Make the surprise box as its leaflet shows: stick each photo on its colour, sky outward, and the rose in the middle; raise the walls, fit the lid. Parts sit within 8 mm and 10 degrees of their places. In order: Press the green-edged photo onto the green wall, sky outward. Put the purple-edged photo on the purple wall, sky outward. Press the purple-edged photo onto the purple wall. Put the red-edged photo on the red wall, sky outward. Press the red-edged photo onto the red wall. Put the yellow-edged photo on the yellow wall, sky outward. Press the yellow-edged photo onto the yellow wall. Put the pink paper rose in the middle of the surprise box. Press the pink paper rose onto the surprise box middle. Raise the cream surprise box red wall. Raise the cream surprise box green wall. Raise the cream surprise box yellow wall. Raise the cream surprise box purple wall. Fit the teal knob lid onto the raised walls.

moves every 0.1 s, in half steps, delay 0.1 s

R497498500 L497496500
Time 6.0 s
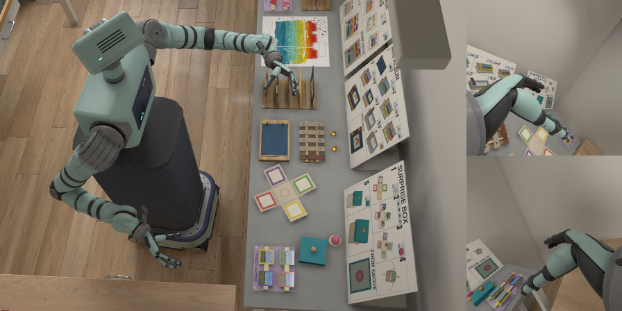C562 R438851356594533501506487401081t513490603i518589604m503590605e332854414 L524818485471514405405508530081t513510603i518411604m503411605e458843570

Rm500499500
Ri498500500m500484499
Ri496500500m500463488
Ri496500500m501453468
Ri497500500m502464463
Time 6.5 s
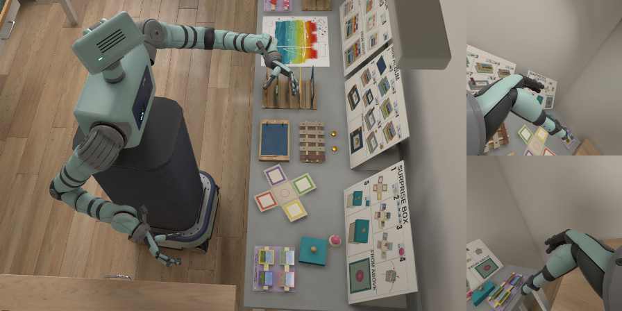C562 R438851356594533501506487401069t513490603i515589604m504553593e332854414 L524817485471514405405508530081t513510603i518411604m503411605e457843570

Rm501483472
Rm501496488
Rm500498494
Rm500500496
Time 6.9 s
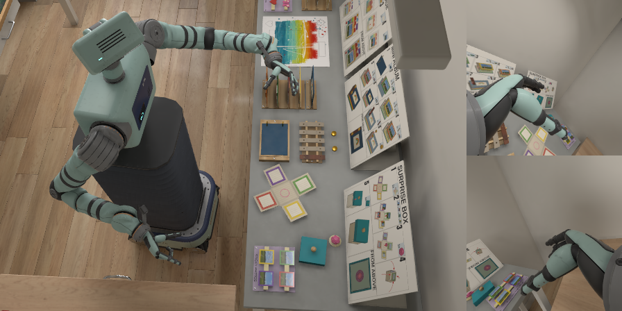C562 R438851356594533501506487401061t513490603i513589604m505537566e332854414 L524817485471514405405508530081t513510603i518411604m503411605e457843570

Rm500500497 Lt506497501i500497499m500499500
Lt531478501i501492497m500492499
Lt549452489i503479488m500481496
Lt543430472i504473481m500470487
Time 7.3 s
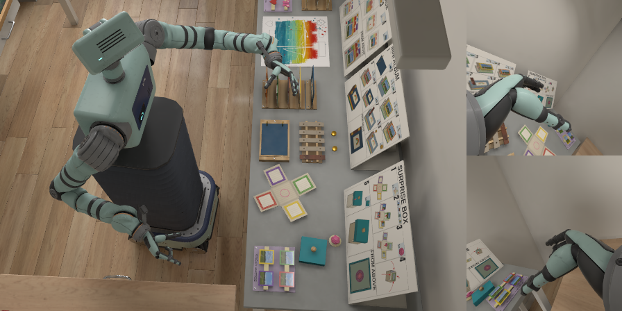C562 R438851356594533501506487401061t513489603i513589604m505537563e332854414 L524817485471514405405508530081t531500605i518406602m503406605e457843570

Lt510424460i504477481m500471483
Lt487444468i502486486m500484489
Lt484472484i501497497m500492493
Li499501501
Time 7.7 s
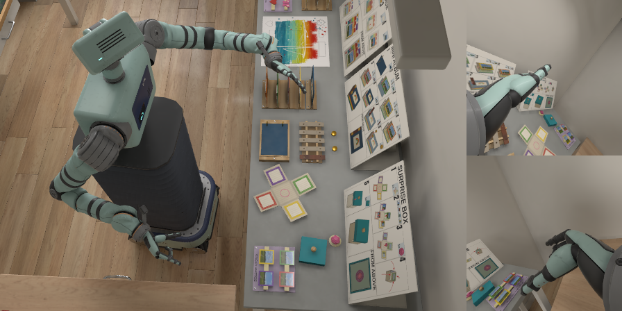C562 R438851356594533501506487401061t513489603i513589604m505537563e332854414 L524817485471514405405508530029t557420566i522382584m503375590e458843570

Lt496506506i494521516m500519512
Lt492518510i492549523m500560514
Lt483530509i494567517m501584487
Lt473537499i498555506m502566462
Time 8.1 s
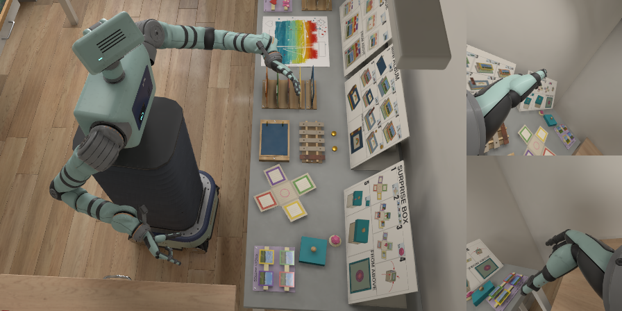C562 R438851356594533501506487401061t513489603i513589604m505537563e332854414 L524817485471514405405508530000t546426573i515413604m503414605e457843570

Lt476530495i500532498m502532463
Lt484518495i501517496m501507482
Lt493508497i500506499m500502494
Lm500500496
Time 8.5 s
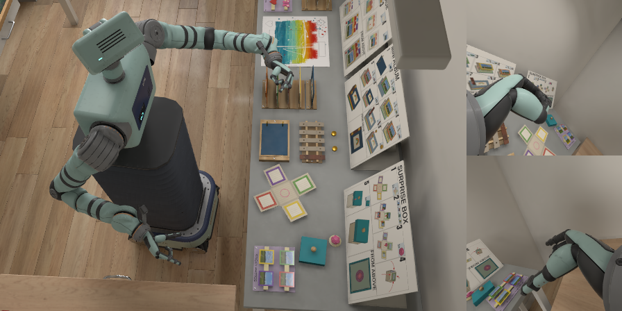C562 R438851356594533501506487401061t513489603i513589604m505537563e332854414 L524817485471514405405508530000t520460569i515459605m505464565e457843570

R499490501e509504511 L497490500t499501499i500501500e500490503
R499476501e520502525 L497474500t499501499i499500500e500468508
R497460500e526492531 L497460500t499501499i500501500e499448510
R497456500e527482529 L497456503t499501499e497444506
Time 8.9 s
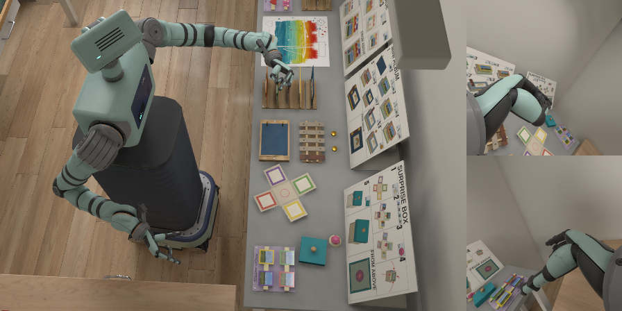C562 R438847356594533501506487401061t513489603i513589604m505537563e334854416 L524814484471514405405508530000t519461568i514458605m505463562e458840571

R497464500e524482527 L497464500t499501499e496454501
R499478499e521490524 L500478500e497470500
Re516502515 Lt499501500i500501500e499488501
R500500500
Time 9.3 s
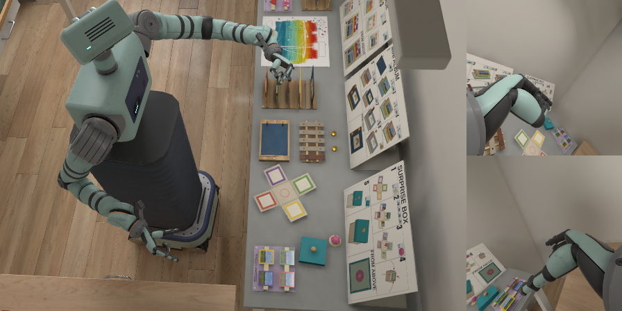C562 R438841356594533501506486401061t513489603i513589604m505537563e340851423 L524808485471514405405508530000t518462567i514459605m505463562e457829571

L500500500
L499496499
hold
B503499502
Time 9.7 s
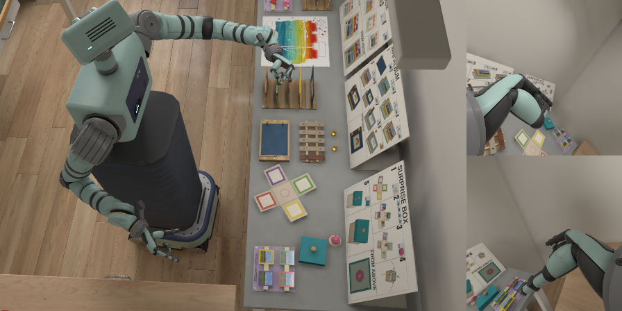C562 R438841356594533501506487401061t513489603i513589604m505537563e340851423 L524808485471514405405508530000t518463568i515460604m505463562e457829572

B511496510
B524491521
B537487531
R516504490 B547484539
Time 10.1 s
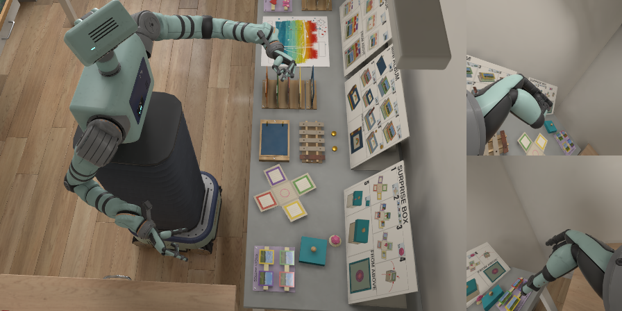C562 R448840356595532505510486401061t513489603i513589604m505537563e347851419 L528807488476514404404509526000t518463568i515460604m505463562e459829571

B553482545
B556481548
B556482548
B551484543
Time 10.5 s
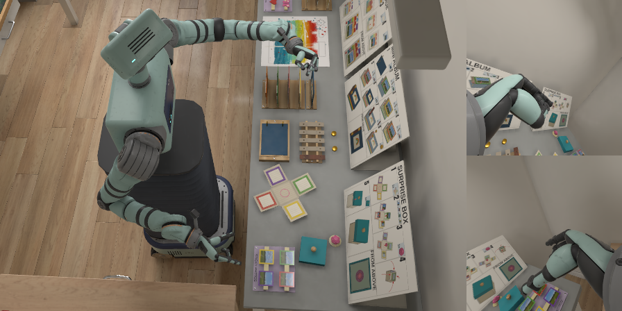C562 R489842353593533518524487404061t513489603i513589604m505537563e376852403 L550808494489514402401508512000t518463568i515460604m505463562e467829569

B542486536
B531489527
B519493516
hold
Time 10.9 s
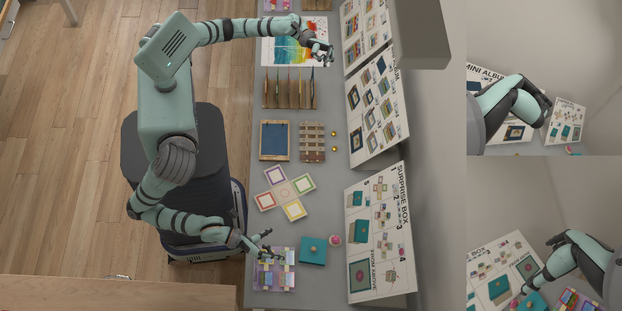C562 R517842355590533527533487407061t513489603i513589604m505537563e401851393 L564809503499514401400508502000t518463568i515460604m505463562e473829568

hold
hold
hold
hold
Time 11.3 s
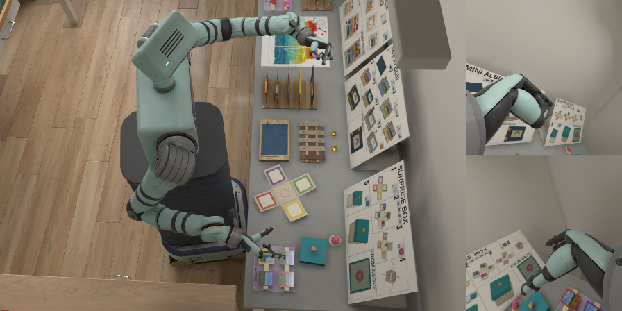C562 R515841356590533528533486407061t513489603i513589604m505537563e403851393 L562807504499514401400509502000t518463568i515460604m505463562e474829568

hold
L502498499
hold
hold
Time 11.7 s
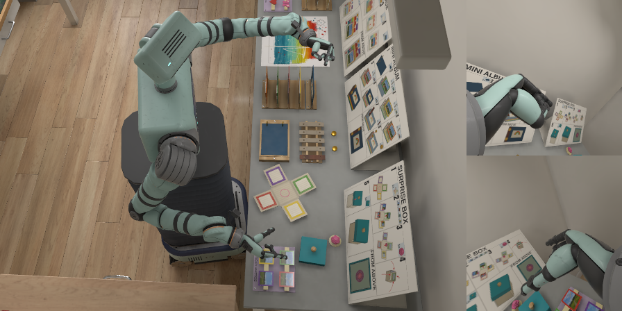C562 R517841356590533528533487407061t513489603i513589604m505537563e404852393 L564808503499514401400508502000t518463568i515460604m505463562e475829568

R504514495498492505500t500504501i500496501e492490457 L498500488505502493500
R518536488495480512500t500510501i500491501e487474407 L501506474515504485500
R534562474489464522500t500511501i500488501e494446345 L494504476531506473500
R541580466483452530500t500506500i500494500e514406300 L477502488547506462500
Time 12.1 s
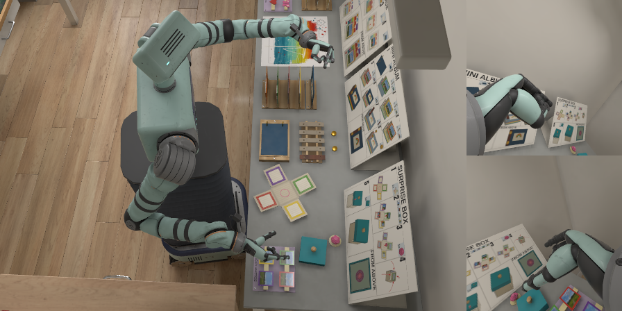C562 R519847355585539536544486411051t513496604i513582605m505537563e403849383 L563809501499522402401516505000t518463568i515460604m505463562e476830567

R533578468476442534500t500505500i500495500e540362285 L450502514564506459500
R520566478472438536500t500504500i500495500e577320297 L426506539574504461500
R505554493469436535500t500518500i500482500m500500498 L414530548577504466500
R493546508469436531500t500504500i500495500m500500499 L418558541574506472500
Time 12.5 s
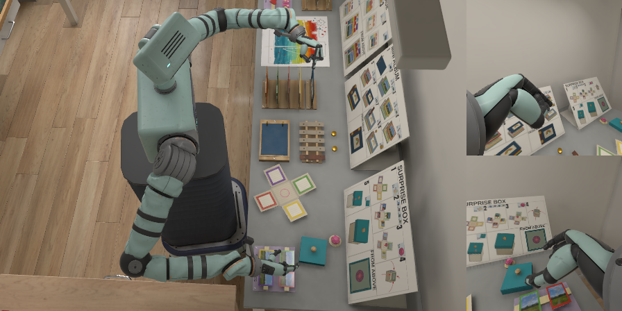C562 R525865350550565556580488442040t513503605i513574605m505537562e412821339 L552813505509565425410538522000t518463568i515460604m505463562e470823575

R490546510472438525500t500498500i500504500m500500501 L437586522563508478500
R489546504475442521500m500500501 L459604500549508482500
R489554492479456516500 L480612477535508485500e477558476
R490570490488472511500 L492616457525508488500e489576456
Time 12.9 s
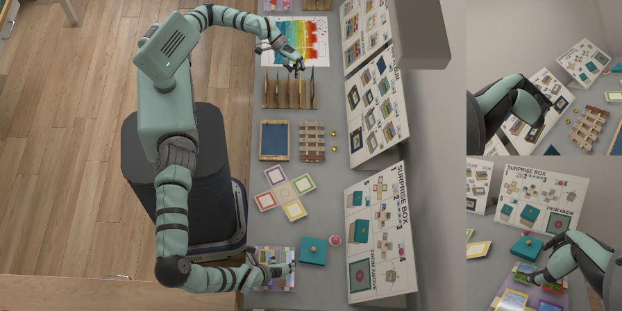C562 R522877351513582555599496484038t513505605i513574605m505537562e446787323 L541834509519589458418538543000t518463568i515460604m505463562e458822582

R492568498494484506500 L495610438516506488500e496582440
R494552501 L495602425511506491500e498580430
R497528502 L494596412508506493500
L493588401506504494500
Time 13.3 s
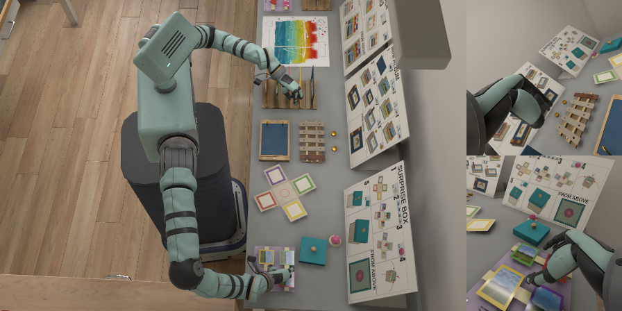C562 R521890350504584553600499494039t513504605i513575605m505537562e453795324 L540859495524592468423538552000t518463568i515460604m505463562e457839570

L487576390504506495500
L482562382504506495500
L476550376504506495500
L472538371503508496500
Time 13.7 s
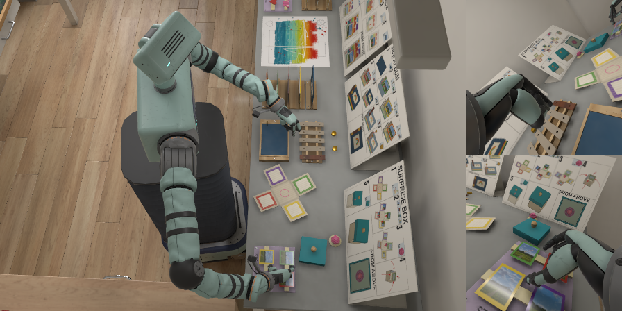C562 R521891350504585553600499494039t513504605i513575605m505537562e454796324 L538875470526592470427539557000t518463568i515460604m505463562e457853549

L470520368503510496500
L469506371502510495500e517512412
L468500378502510495500e517504420
L470504389502508495500e507502418
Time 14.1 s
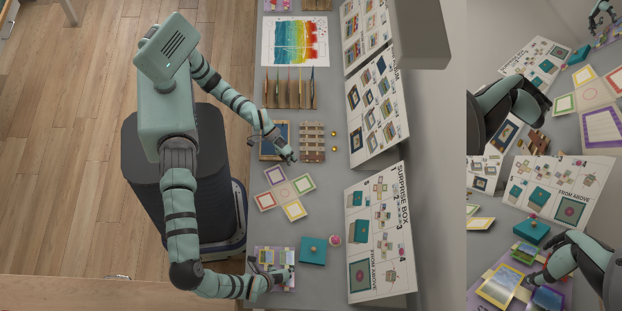C562 R521891350504585553600499494039t513504605i513575605m505537562e454796324 L531880438527592471434540564000t518463568i515460604m505463562e460859524

L476528417503506496500e500502434
L483554450501504497500
L491558475
L495546496
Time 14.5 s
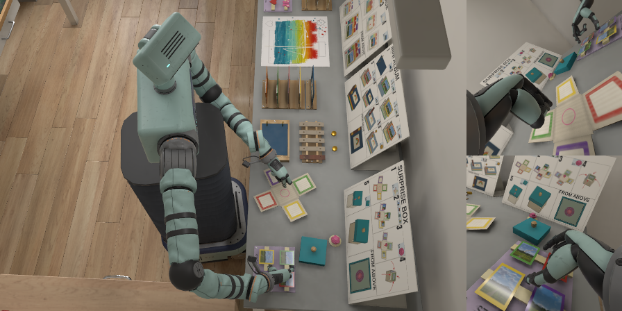C562 R521891350504585553600499494039t513504605i513575605m505537562e454796324 L528888425528591471437541566000t518463568i515460604m505463562e459859514

L497526504
hold
hold
L499498503
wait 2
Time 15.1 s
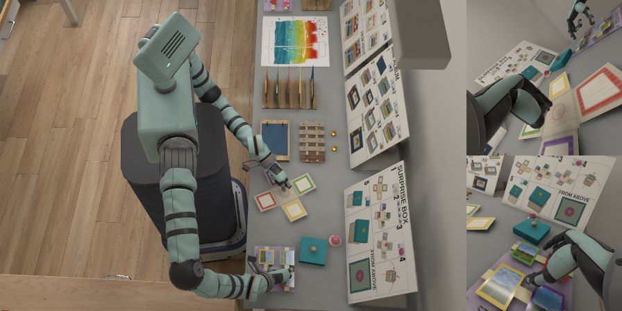C562 R521891350504585553600499494039t513504605i513575605m505537562e454796324 L528893424528591471437541566000t518463568i515460604m505463562e458860513

R497496504 L499496503
R496494505 L497494504
hold
hold
R501514502501500502500 L498506501
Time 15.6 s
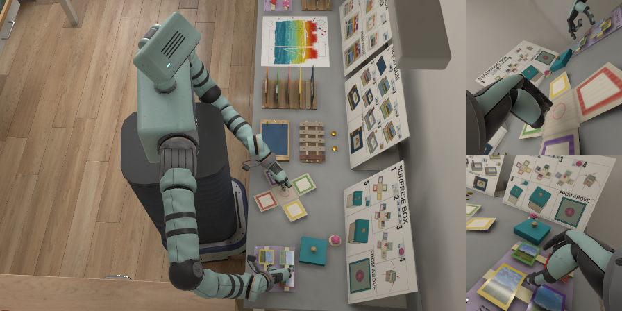C562 R520891350504585553600499494039t513504605i513575605m505537562e453796324 L528893425528591471437541566000t518463568i515460604m505463562e458860513

R504530503 L498514501
R502526503 L498520501
R499516507 L498522501
R499504514 L498516501
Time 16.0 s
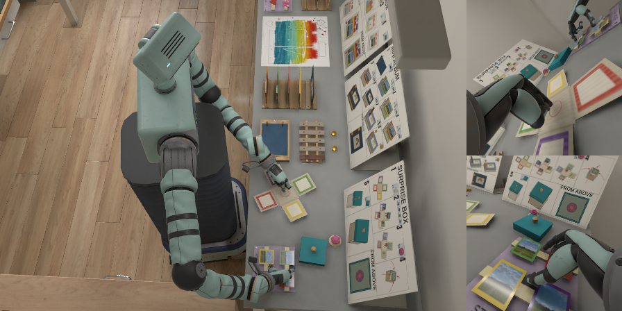C562 R521896351504584554600500494039t513504605i513575605m505537562e455800325 L527896425528591471437541566000t518463568i515460604m505463562e458860513

R499498519 L497506499
R499496514 L497500495
R499494510 L498498488e511496491
R498486505 L496498481e515494489
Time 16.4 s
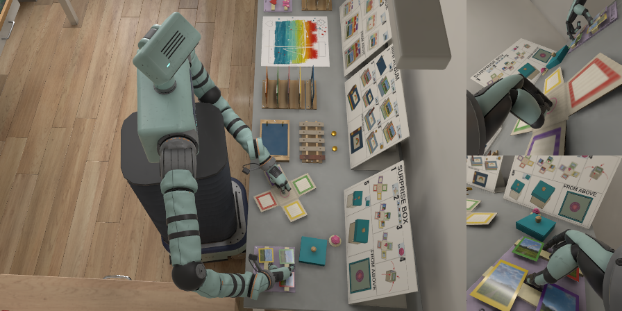C562 R521897354504585553600500494040t512503605i513575605m505537562e454802325 L527899424528591470437541566000t518463568i515461604m505463562e459859511

R502478503500498500500 L497498479
R512480516500490500500 L498498485
R521486534500480500500 L498498492i500498501e510494494
R523492537500478500500 L498498497e511496499
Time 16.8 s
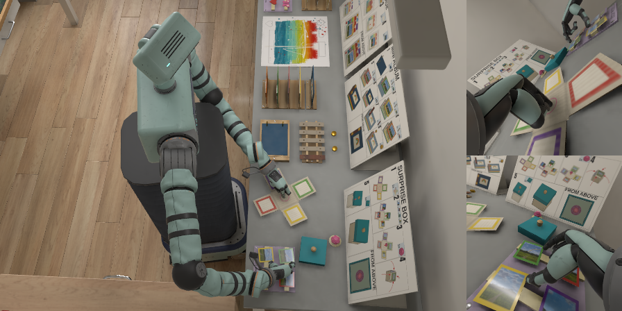C562 R522894355502585553600500497040t513503605i513575605m505537562e456799325 L527899420528591471437541566000t518463568i515461604m505463562e460859509

R521496529500484500500 Le506498499
R510504517500490500500
R501510506
R498514501
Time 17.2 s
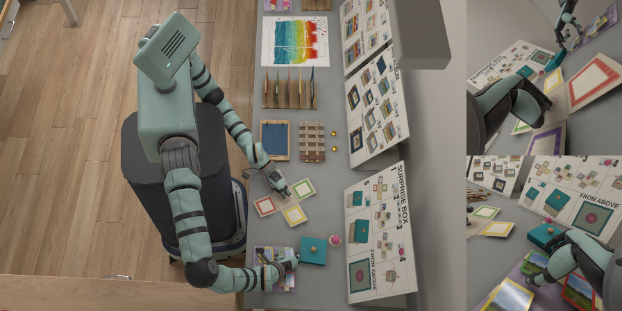C562 R526894361495585553600500509040t513503605i513575605m505537562e463800326 L527899419528591471437541566000t518463568i515459605m505463562e461858509

R498514501
R498508501 Li499500500
hold
hold
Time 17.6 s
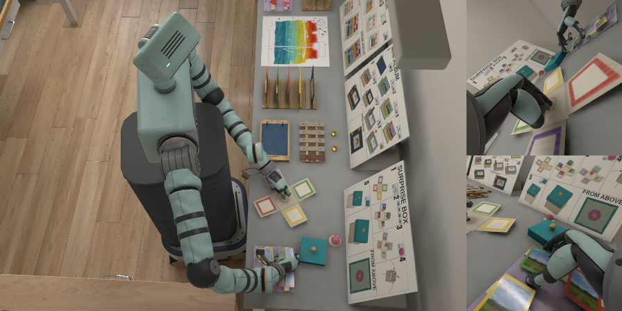C562 R527897361495585553600500510040t513503605i513575605m505537562e464802327 L527899419528591471437541566000t518463568i514459605m505463562e461858509

R497496502500504500500t499502500i499497500
R497494502500506500500t499504500i499496500
Ri500496500
Rt500501500i500499500
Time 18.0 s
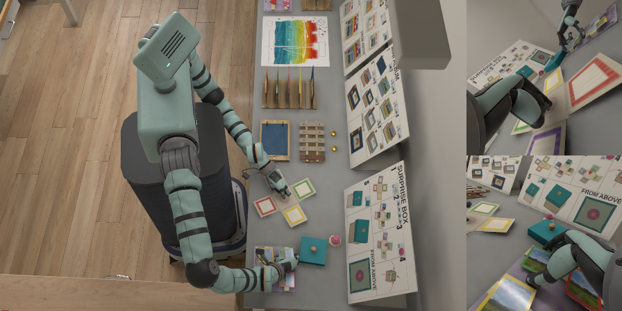C562 R526897361496585553600500507036t512506605i512572605m505537562e463802326 L527899419528591471437541566000t518463568i514459605m505463562e461858509

Ri500499500m500500499
Rt500499500m501500500
Ri500499500m500500499
Rt500501500
Rt500501500i500499500 Li500501500
Rm500500501
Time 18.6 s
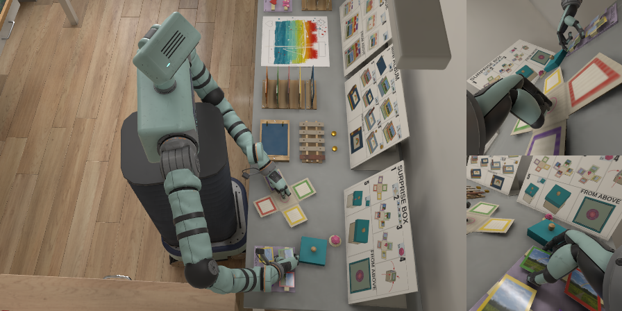C562 R526897361496585553600500507035t512506605i512570605m505537561e463802326 L527899419528591471437541566000t518463568i514459605m505463562e461858509

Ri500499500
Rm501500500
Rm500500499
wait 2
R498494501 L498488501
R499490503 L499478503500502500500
